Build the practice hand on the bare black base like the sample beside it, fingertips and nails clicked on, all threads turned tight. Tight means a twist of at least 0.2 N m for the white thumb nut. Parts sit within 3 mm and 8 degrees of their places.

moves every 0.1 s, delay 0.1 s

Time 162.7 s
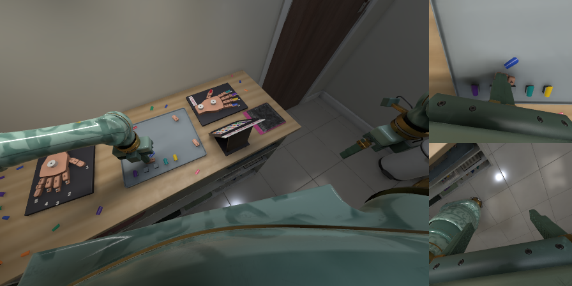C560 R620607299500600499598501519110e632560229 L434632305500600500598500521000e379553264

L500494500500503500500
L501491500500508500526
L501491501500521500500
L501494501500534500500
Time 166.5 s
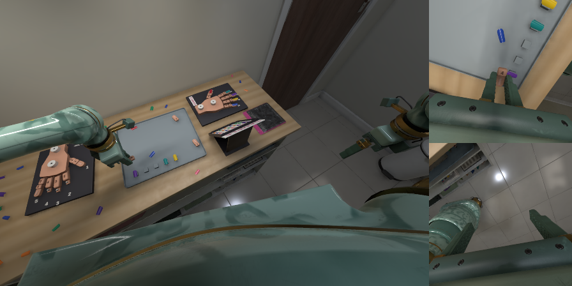C560 R620607299499600499598501519110e632561229 L420621299501600500559500419017e371547252

L440500475500468501500
L440500475500468501500
L440500475499468500500
L440500475500468500500
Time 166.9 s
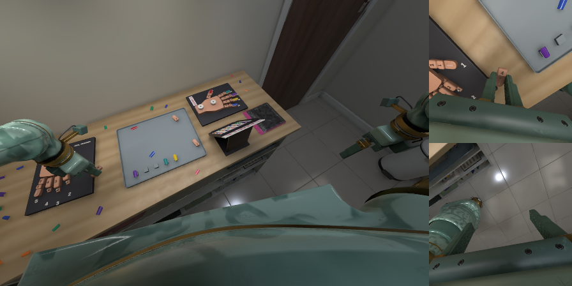C560 R620607299499600499598501519110e632561229 L391621288501600500592499460017e363541225

L440500476500469501500
L440500476500469501500
L442501476500470501500
L451506479500474500500
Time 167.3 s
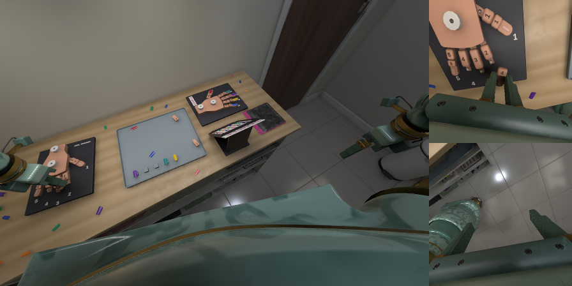C560 R620607299499600499598501519110e632561229 L369621279500600500600500500017e363538213

L461512484500479500500
L475511490500487501500
L488506495500494501500
L496502498
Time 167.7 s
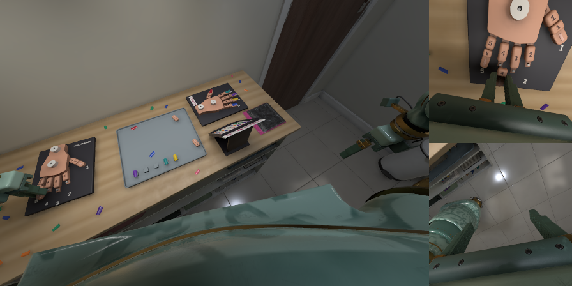C560 R620607299500600499598501519110e632561229 L355625273500600500597500526017e364537209

L500502500
L501501500500500500500
L500501500
L500500500
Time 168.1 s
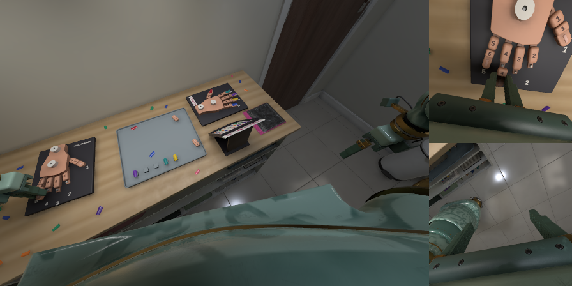C560 R620607299500600499598501519110e632561229 L354626273500600500596500527017e364537209

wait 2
L500501501
L500502501500501500500
L500505501
L500508500
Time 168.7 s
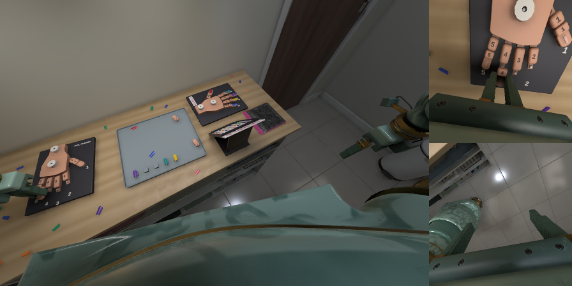C560 R620607299500600499598501519110e632560229 L354627273500600500596500526017e364537210

L500508500
L501506500
L500504500
L500503501
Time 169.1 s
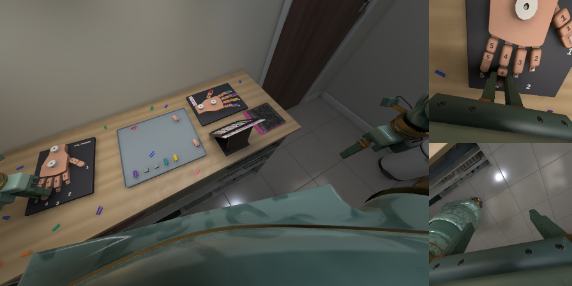C560 R620607299500600499598501519110e632561229 L354630273500600500597500526017e363538211

L500503501
L500503500
L500503500
L500502500
